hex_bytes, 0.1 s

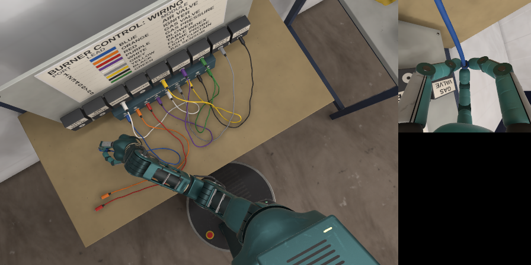R -334 1097 78, -80 60 3, -46 -58 -67, 8, tips 0 -14 152, 13 8 152, -7 4 149. Base. Camera 1281, 0 99 13, 100 0 0

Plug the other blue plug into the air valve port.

7987B87FC8907598F0FFF800800800800800800800800800800800800
